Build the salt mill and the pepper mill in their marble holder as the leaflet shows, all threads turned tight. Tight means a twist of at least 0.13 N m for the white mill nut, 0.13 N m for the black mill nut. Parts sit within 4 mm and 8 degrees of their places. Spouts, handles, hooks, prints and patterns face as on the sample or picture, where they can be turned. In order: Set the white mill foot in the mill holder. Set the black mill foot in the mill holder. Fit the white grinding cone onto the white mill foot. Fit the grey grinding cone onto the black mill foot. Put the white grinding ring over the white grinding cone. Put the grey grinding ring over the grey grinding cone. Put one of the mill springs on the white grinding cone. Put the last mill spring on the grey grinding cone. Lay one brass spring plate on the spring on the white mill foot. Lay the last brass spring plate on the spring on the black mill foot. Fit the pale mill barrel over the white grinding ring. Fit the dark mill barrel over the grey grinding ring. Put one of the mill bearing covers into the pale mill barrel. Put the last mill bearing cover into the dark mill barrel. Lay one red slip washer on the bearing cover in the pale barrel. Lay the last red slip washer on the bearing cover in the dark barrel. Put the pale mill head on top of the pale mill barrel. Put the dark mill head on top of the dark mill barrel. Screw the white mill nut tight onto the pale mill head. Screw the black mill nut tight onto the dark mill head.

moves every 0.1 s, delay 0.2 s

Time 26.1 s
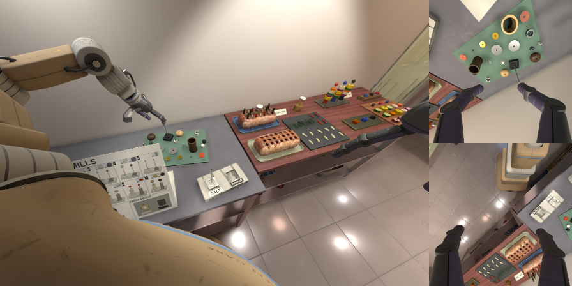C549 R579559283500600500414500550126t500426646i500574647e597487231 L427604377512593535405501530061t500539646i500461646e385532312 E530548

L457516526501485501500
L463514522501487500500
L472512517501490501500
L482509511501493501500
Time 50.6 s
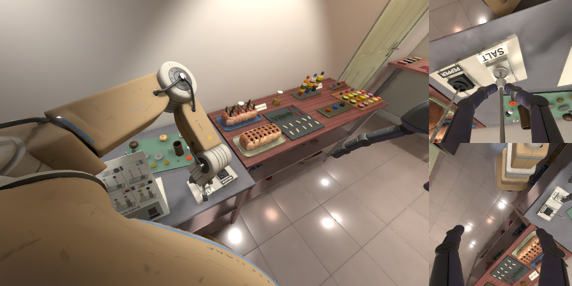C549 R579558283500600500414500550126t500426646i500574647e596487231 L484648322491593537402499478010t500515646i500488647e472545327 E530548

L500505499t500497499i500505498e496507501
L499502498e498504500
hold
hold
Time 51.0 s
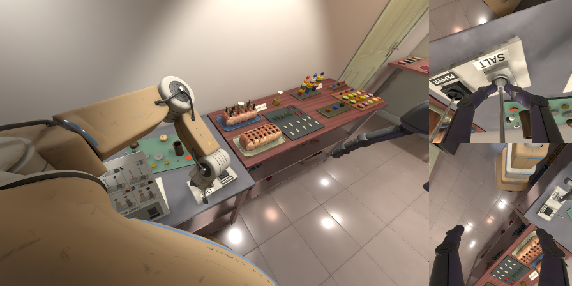C549 R579559283500600500414500550126t500426646i500574647e596487231 L484652322492593537402500478010t500514646i500487647e470550327 E530548

hold
Lt500498499i500503499
L500498499t500499500i500501500
Lt500502500i500498500
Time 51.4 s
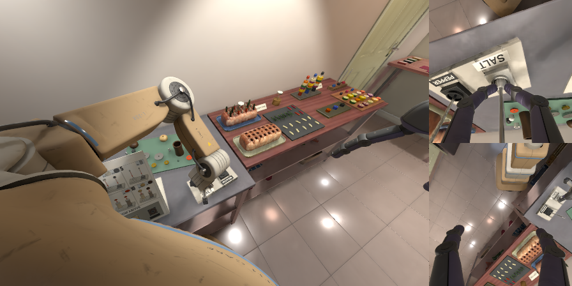C549 R579558283500600500414500550126t500426646i500574647e596487231 L484652322492593537402500478010t500514646i500487647e470550327 E530548

L500497499t500504500i500496500
L499492499t500508500i500491500
L499485500500499500500t500506500i500493500
L497476501500497500500t500502500
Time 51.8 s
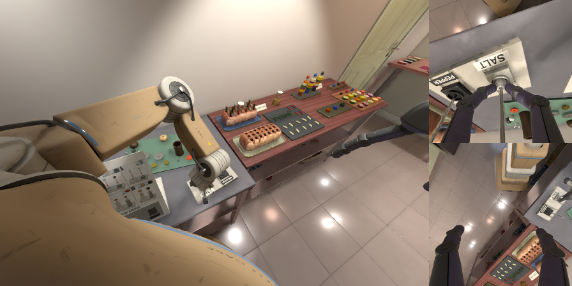C549 R579558283500600500414500550126t500426646i500574647e596487231 L484652322492593537402500478016t500518646i500485647e470549327 E530548

L493469504500495500500i500499499
L483465513500493500500
L473466523500491501500
L466476530500490501500
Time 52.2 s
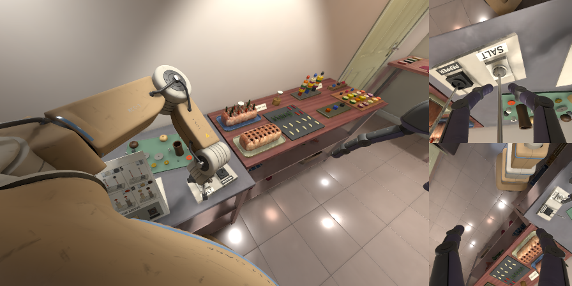C549 R579559283500600500414500550126t500426646i500574647e595487231 L482641324490593536404500473025t500521646i500479647e465539331 E530548

L461485534500489500500t500501500e451482510
L459494535500488500500
L460499534500488500500
L459502535500488501500
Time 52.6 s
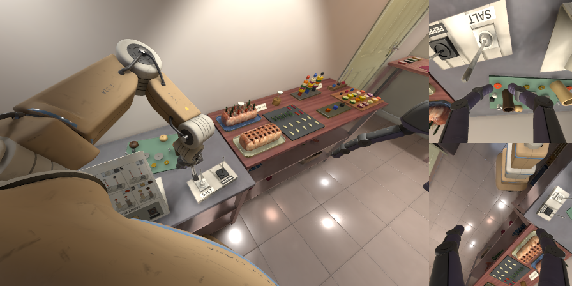C549 R579558283500600500414500550126t500426646i500574647e596487231 L467632337485593534409500459026t500522646i500479646e444531335 E530548

L458503534501488500500e453508497
L458504532501488500500e457512495
L457504530501488500500e460513492
L455505527501489501500e467512492
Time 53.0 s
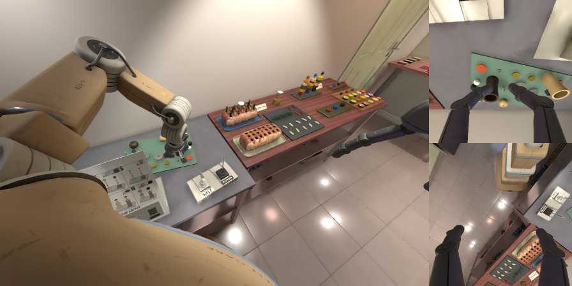C549 R579558283500600500414500550126t500426646i500574647e596487231 L452634351479593530417500444026t500522646i500479646e428532335 E530548

L453505525501489501500e469513489
L454504522501489500500e474511489
L451505519500489500500e474512488
L450505514500491500500e477510488
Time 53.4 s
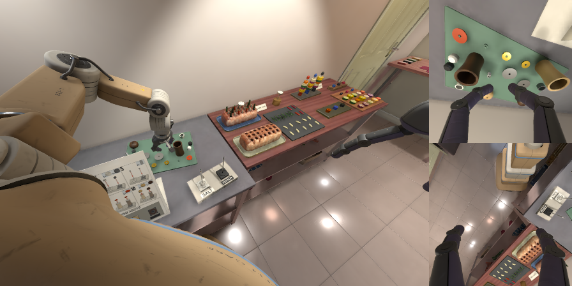C549 R579559283500600500414500550126t500426646i500574647e596488231 L429637365473593526429499429026t500522646i500479646e409539329 E530548

L448506511501492500500e481506489
L449507508
L448509507
L451513506
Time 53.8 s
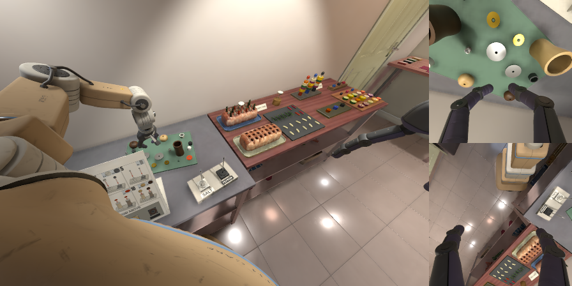C549 R579558283500600500414500550126t500426646i500574647e596487231 L407640372471593522439499421026t500522646i500479646e399541324 E530548

L452516507
L462518506
L473518505
L484515503
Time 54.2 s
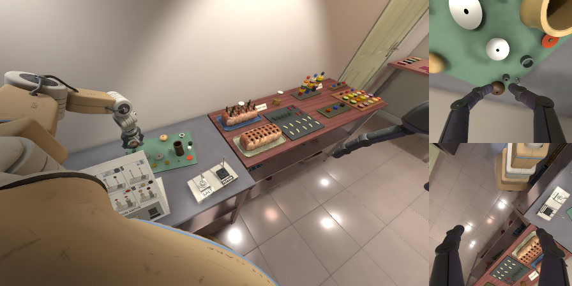C549 R580558283500600500414500550126t500426646i500574647e597487231 L386647375470593522439500420026t500522646i500479646e395545321 E530548

L493509501
hold
hold
L501498498
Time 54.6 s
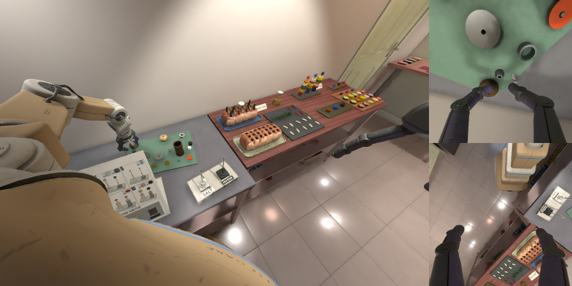C549 R580558283500600500414500550126t500426646i500574647e597487230 L380653377470593522439500421026t500522646i500479646e397549321 E530548

hold
hold
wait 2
L502497498500499500500
hold
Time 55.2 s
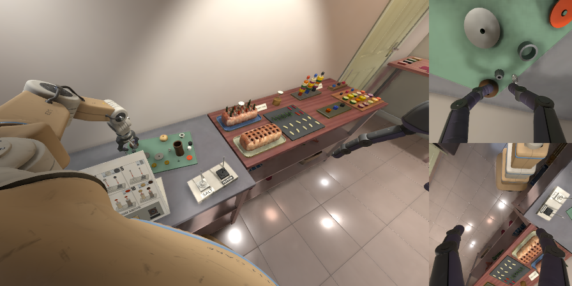C549 R580558283500600500414500550126t500426646i500574647e597487231 L380653377470593523439500421026t500522646i500479646e397549321 E530548

hold
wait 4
L501501499
L501505499
L500510499
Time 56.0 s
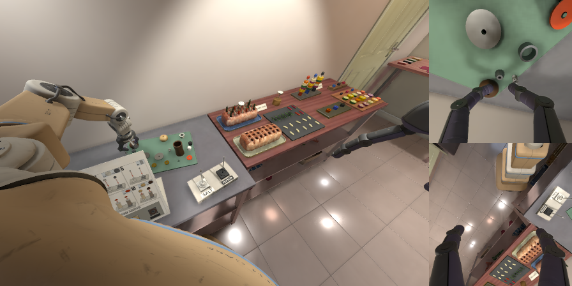C549 R580558283500600500414500550126t500426646i500574647e597487231 L380653377470593522440500420026t500522646i500479646e398549322 E530548

L500512499
L500510498
L501506498t500495500i500504500
L501503498
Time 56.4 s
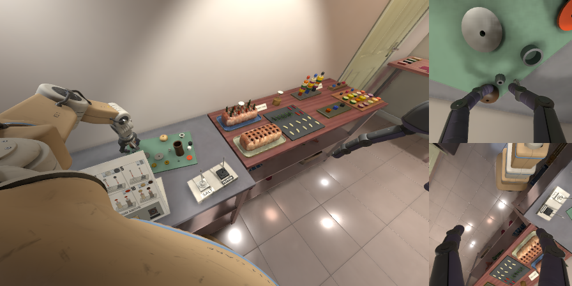C549 R580558283500600500414500550126t500426646i500574647e597487231 L380658377470593522440500420026t500522646i500479646e401553323 E530548

L500500498501500501500t500495500i500504500
L500499498t500495500i500504500
L500499498t500495500i500504500
Lt500495500i500504500
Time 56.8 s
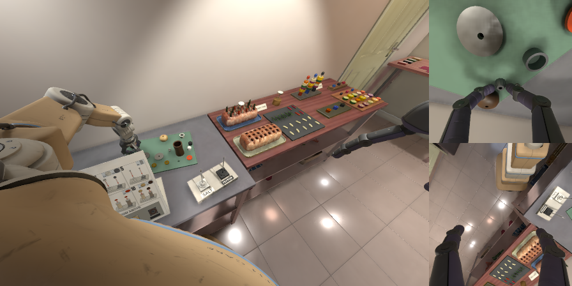C549 R580558283500600500414500550126t500426646i500574647e597487231 L380660377470593522440500420018t500517646i500483646e401554323 E530548

L501499498t500499499i500502499
Lt500496498i500506498
Lt500495498i500508497
hold
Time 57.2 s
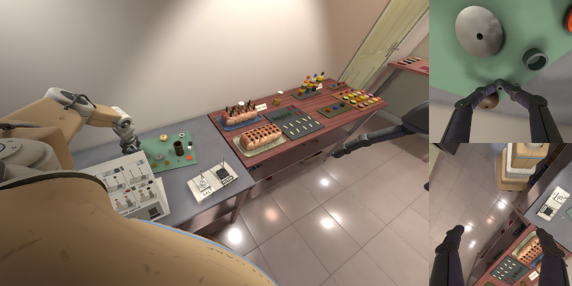C549 R579558283500600500414500550126t500426646i500574647e596487231 L380661377470592523440500420013t500514646i500485647e401554323 E530548

Lt500495498
L500498498
L500492498
L502484498500501500500
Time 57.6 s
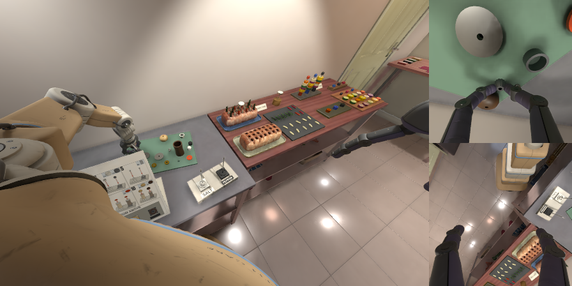C549 R579558283500600500414500550126t500426646i500574647e596487231 L380661377470592523440500420011t500513646i500486646e401555323 E530548

L508476498500503500500t500496499i500506498
L516472496500505500500t500498500i500504499
L530469495500509500500t500498499
L542470495500512500500
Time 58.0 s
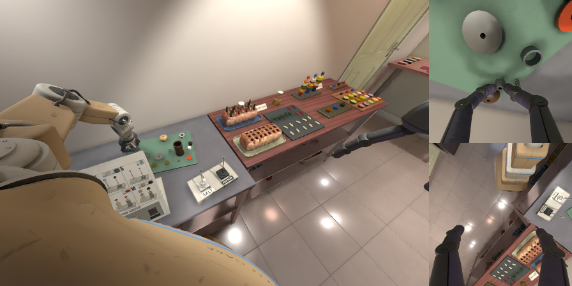C549 R579558283500600500414500550126t500426646i500574647e597487230 L382655377470593523438500421011t500513646i500486646e398550322 E530548

L548474496500513500500t500496498i500505498
L550478498500514500500i500506498
L551482498500515500500t500495499i500507498
L552484498500515499500i500508497
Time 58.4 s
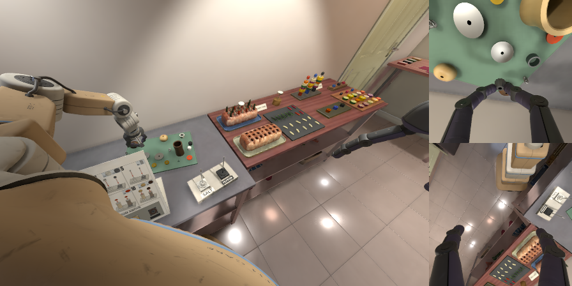C549 R580558283500600500414500550126t500426646i500574647e597487231 L398644376474592528426500432011t500513646i500486646e394543320 E530548

L551485497499515499500i500507498
L553484495499516500500t500497499i500505498
L551485492500516500500
L551485490500516500500e521493513
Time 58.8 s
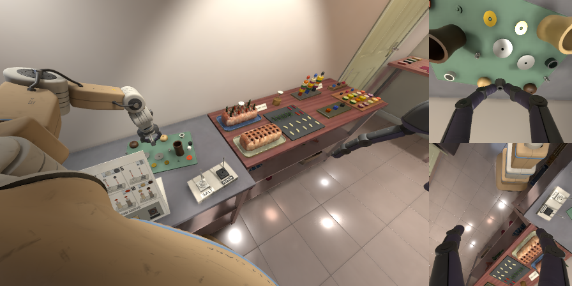C549 R579558283500600500414500550126t500426646i500574647e596487231 L423636375483593533411500454011t500513646i500486646e400541325 E530548

L551486488500517500500e523492513
L551486485500517500500
L548486482500517500500
L549485480500517500500
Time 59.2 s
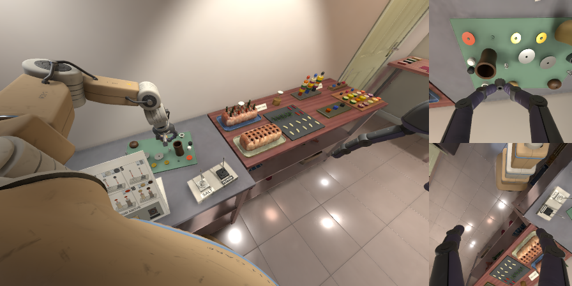C549 R579559283500600500414500550126t500426646i500574647e596487231 L445631371491593537403500477011t500513646i500486646e409538329 E530548

L547486478499516499500
L547487475499516500500e530493509
L545487473500516500500e533491509
L546486471500516500500
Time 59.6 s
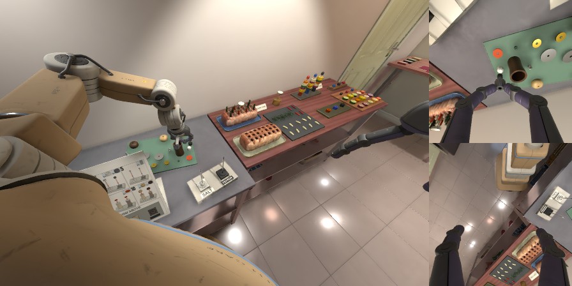C549 R579559283500600500414500550126t500426646i500574647e596487231 L466626363501593537400500502011t500513646i500486646e420536333 E530548

L543487471500515500500
L544487471500515499500e539486503
L544488471499514500500e542483500
L543489471499513500500e540489498
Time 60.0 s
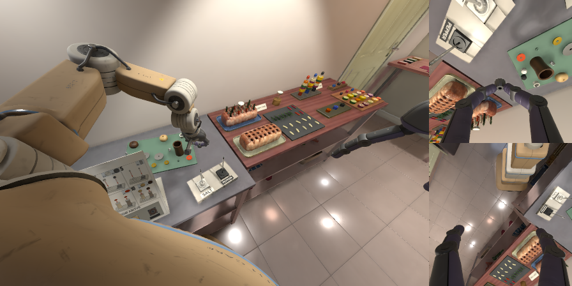C549 R579558283500600500414500550126t500426646i500574647e596487231 L483621352509593537403500523011t500513646i500486646e431533335 E530548

L537492474500511500500
L530493480500508499500
L520497486499506499500
L511499492
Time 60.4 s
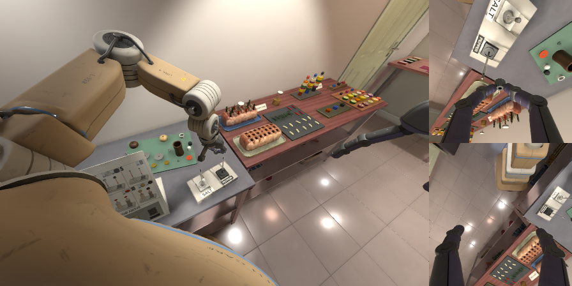C549 R579559283500600500414500550126t500426646i500574647e596487231 L503617340516593534409500542011t500513646i500486646e450528334 E530548

L505499496500501500500
L501499498
hold
hold
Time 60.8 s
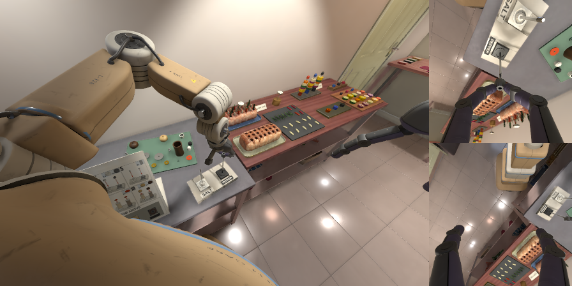C549 R579559283500600500414500550126t500426646i500574647e596487231 L508617337517593533411500546011t500513646i500486646e453528334 E530548

hold
hold
L499499499
L498499499
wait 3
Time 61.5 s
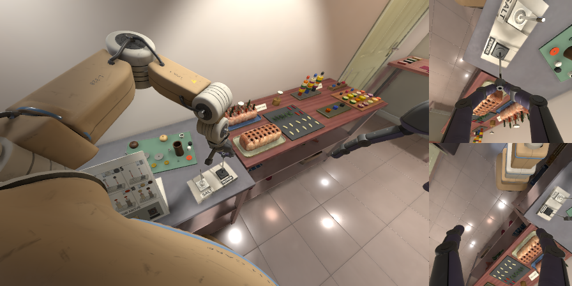C549 R579559283500600500414500550126t500426646i500574647e596487231 L507617337518593533411500546011t500513646i500486646e453528334 E530548

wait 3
L500499499
L500501500
L500502500
L500503499501500500500
L500503498
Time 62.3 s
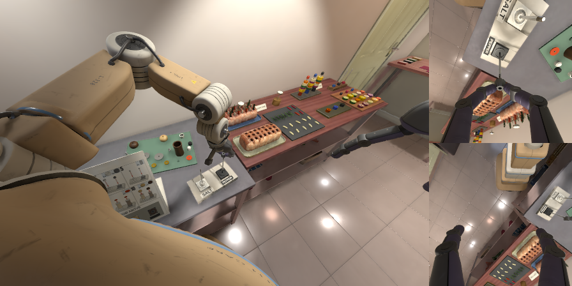C549 R579559283500600500414500550126t500426646i500574647e596487231 L507618338517593533411501546011t500513646i500486646e453529334 E530548

L500503499
L499503499
L499503499
L499503498
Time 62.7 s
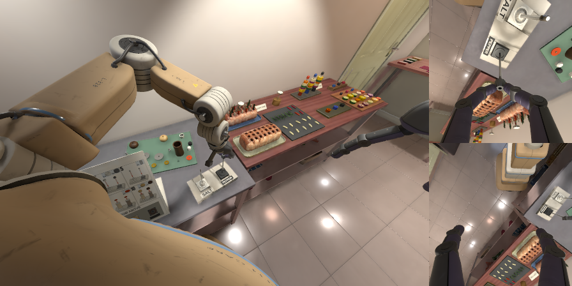C549 R579559283500600500414500550126t500426646i500574647e596487231 L507620338517593534411500546011t500513646i500486646e453530334 E530548

hold
hold
L500498499
hold
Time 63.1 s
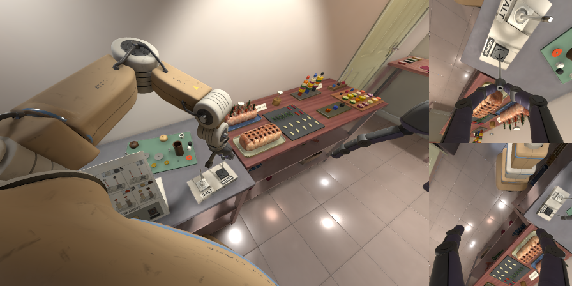C549 R579559283500600500414500550126t500426646i500574647e596487231 L507621337517593534411500546011t500513646i500486646e453531334 E530548

L500500499
L499504499
L499510498499500501500
L500516499
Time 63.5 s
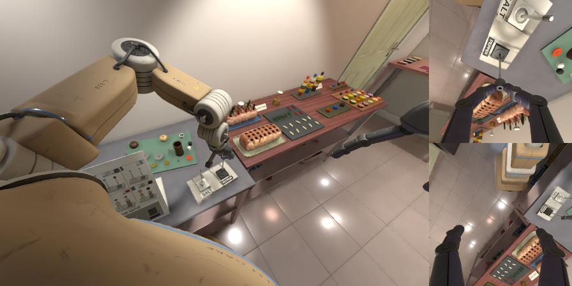C549 R579559283500600500414500550126t500426646i500574647e596487231 L507622338517593534411500546011t500513646i500486646e453532334 E530548

L500524499
L499531498e504521499
L499537498e504526498
L499539499e503528497
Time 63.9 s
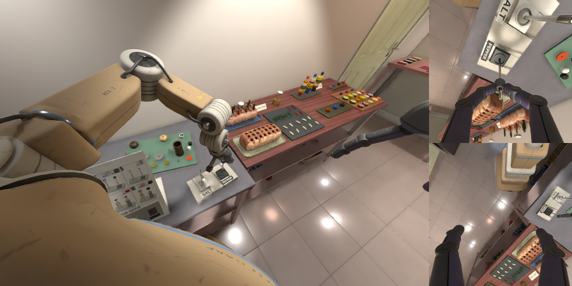C549 R579559283500600500414500550126t500426646i500574647e596487231 L507630338516593533411500546011t500513646i500486646e454537334 E530548

L499534498e501526497
L499526498t500496498i500506498e501519497
L499519498t500495498i500507498
L499513499t500494498i500508497
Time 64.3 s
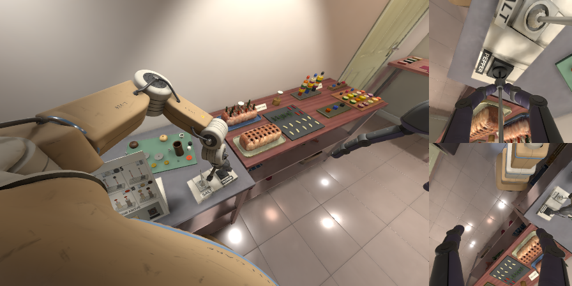C549 R579559283500600500414500550126t500426646i500574647e596487231 L507646337516593533411499546011t500513646i500486646e456548333 E530548

L500506499t500496499i500507498
L500503498t500497499i500505498
hold
hold
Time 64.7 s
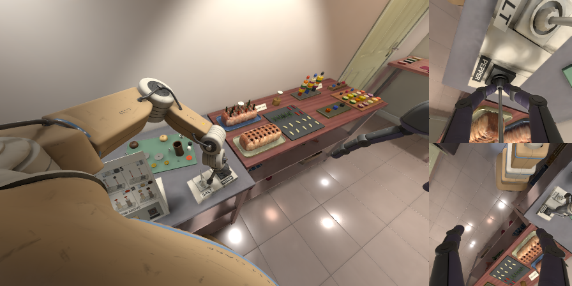C549 R579559283500600500414500550126t500426646i500574647e596488231 L507652337517593533411500546010t500513646i500486646e456553332 E530548

hold
Lt500498499i500502499
Lt500499500i500500501
L499498499500500499500t500502500i500498500
L499496499t500504500i500496500
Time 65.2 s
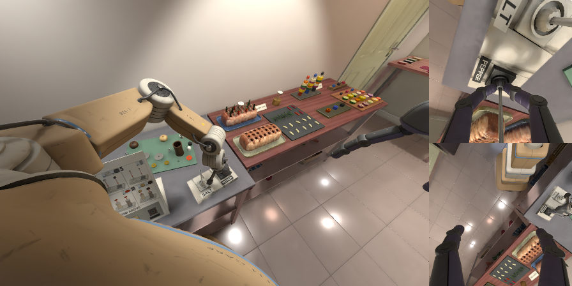C549 R579559283500600500414500550126t500426646i500574647e596488231 L507652337517593533411500546012t500513646i500485647e456553332 E530548

L499491498t500508499i500493499
L499485497t500507500i500495500
L496477494501500500500t500504500
L492468489t500503500i500497500
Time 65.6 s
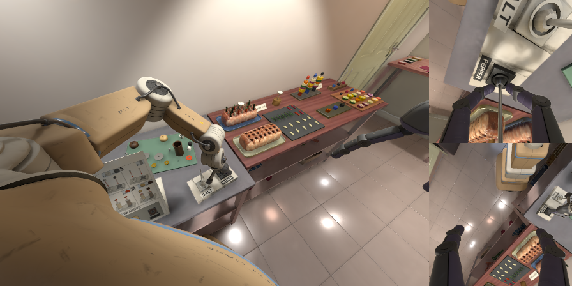C549 R579559283500600500414500550126t500426646i500574647e596487231 L507649337518593533411501546024t500520646i500480646e455551332 E530548

L487459487501500500500e495472505
L482452488502500499500t500504500i500496500e492465503
L475454498
L469461512502500500500t500505500i500495500
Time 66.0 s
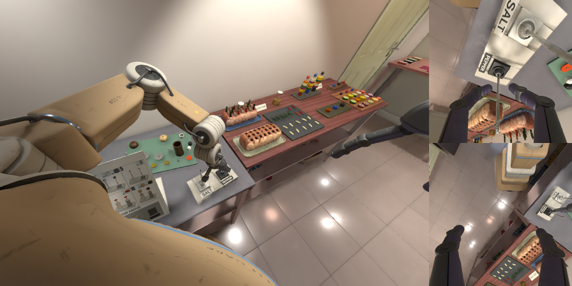C549 R579559283500600500414500550126t500426646i500574647e596487231 L503635333519592534411501546029t500523646i500477646e453543334 E530548

L467479527502500500500
L467495539502500499500t500503500
L469506545502499499500t500502500i500498500
L472511544503499499500
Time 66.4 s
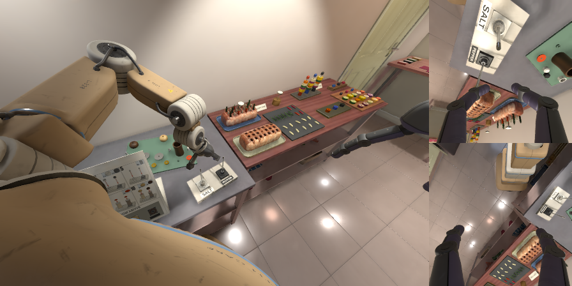C549 R579559283500600500414500550126t500426646i500574647e596487231 L490623341520591537411500547039t500528646i500473647e438533336 E530548

L473513544503500499500e464510493
L472513544503500499500e470509491
L471513543503500499500e476509492
L471514543503500499500e484510493
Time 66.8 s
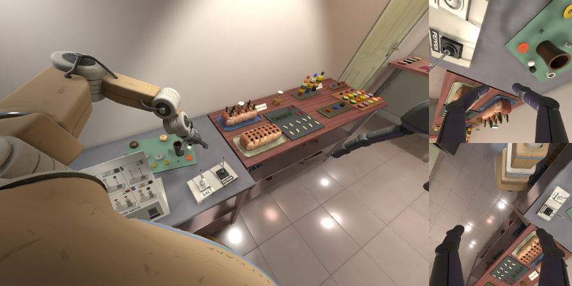C549 R579558283500600500414500550126t500426646i500574647e596487231 L477629363521589540411500546042t500530646i500471647e415538332 E530548

L471514543503500499500e488510495
L470514543503500498500e494508497
L469515542
L470516540503500499500
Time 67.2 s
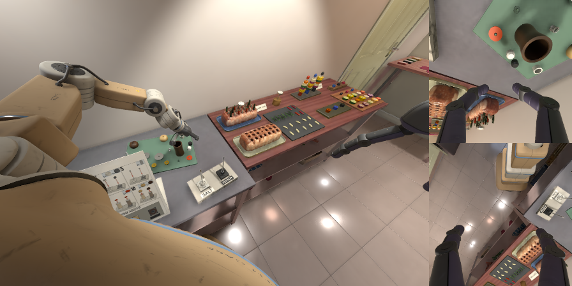C549 R579559283500600500414500550126t500426646i500574647e596488231 L464636383523587543411500546042t500530646i500471647e409542329 E530548

L472520538503500499500
L473523536503500499500
L479523528
L486522519502500499500
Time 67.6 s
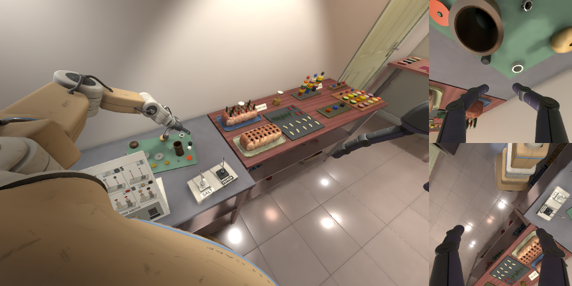C549 R579559283500600500414500550126t500426646i500574647e596487231 L451645401524586546411500546042t500530646i500471647e413549330 E530548

L492517511
L497511504
L500504500
L501500498
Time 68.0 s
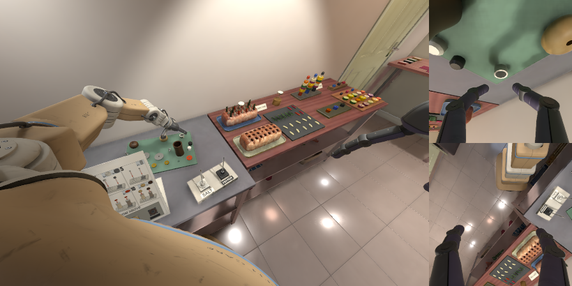C549 R579559283500600500414500550126t500426646i500574647e596487230 L446653407525585547411500546042t500530646i500471647e419558330 E530548

hold
hold
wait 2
L501497497
L502497497
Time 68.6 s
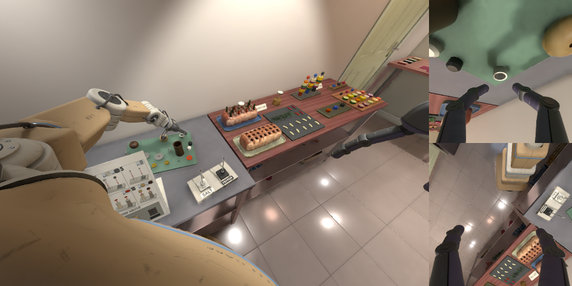C549 R579559283500600500414500550126t500426646i500574647e596487231 L446653408525585547411500546042t500530646i500471647e420558330 E530548

hold
hold
hold
L500497498
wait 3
L500501498
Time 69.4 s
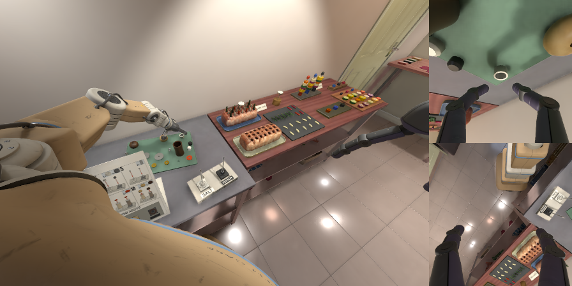C549 R579559283500600500414500550126t500426646i500574647e596487231 L446653407525585547411500546042t500530646i500471647e420558330 E530548

L499504497
L499508497
L500511498
L500509498
L500505498t500495500i500505500
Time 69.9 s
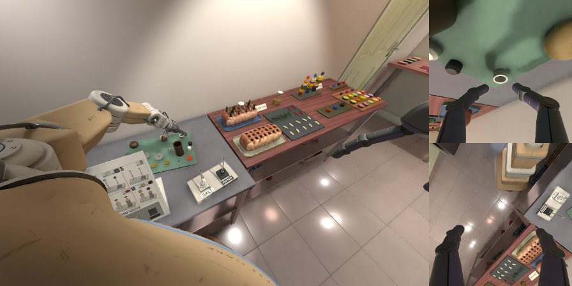C549 R579559283500600500414500550126t500426646i500574647e596487231 L446657407525585547411500546042t500530646i500471647e422562329 E530548

L500502498
L500501497t500495500i500505500
Lt500495500i500505500
L501498498t500495500i500505500
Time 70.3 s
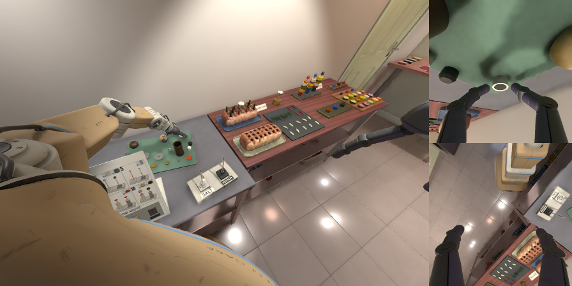C549 R579559283500600500414500550126t500426646i500574647e596487230 L446660407525585547411500546035t500526646i500474647e424565328 E530548

L501498498t500495500i500505500
Lt500499500i500502500
L500498497t500491497i500515495
Lt500481492i500529487
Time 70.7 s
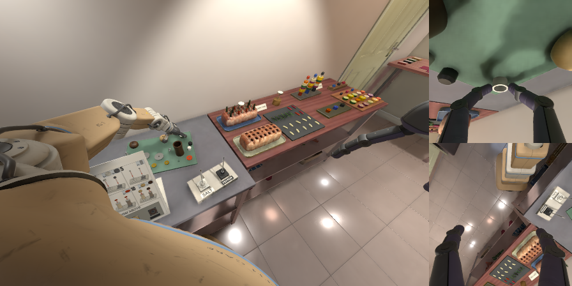C549 R579559283500600500414500550126t500426646i500574647e596487231 L446660408525585547411500546027t500521646i500478647e425566328 E530548

Lt500475488i500536481
L500498498
Lt500475488i500535481
hold
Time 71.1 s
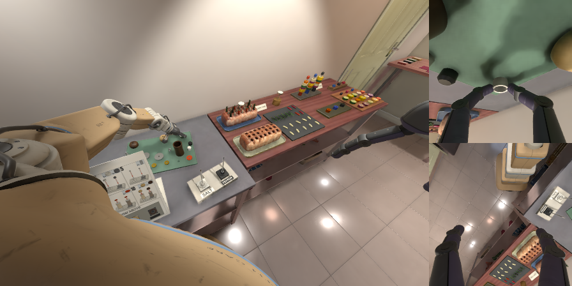C549 R579559283500600500414500550126t500426646i500574647e596487231 L446660407525585547411500546022t500520645i500481646e425566328 E530548

L500496497
L500491497
L501484497500500501500
L505476494
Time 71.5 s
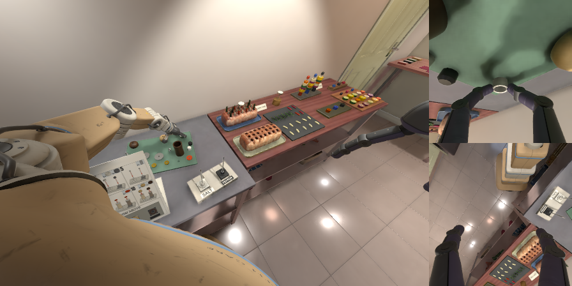C549 R579559283500600500414500550126t500426646i500574647e596487231 L445660407525585547411500546022t500519645i500480646e424566328 E530548

L512470488500501500500
L520467480e482470504
L527467474500501500500e485471501
L532470470500502500500e491477501
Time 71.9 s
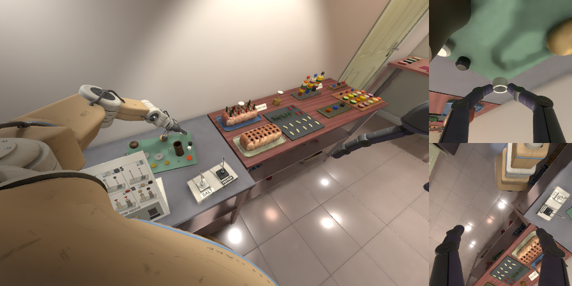C549 R579558283500600500414500550126t500426646i500574647e596487230 L450648403524585547411500546022t500519645i500480646e415552330 E530548

L536472468
L536476467500502500500
L536478467500502500500
L536479467499502500500
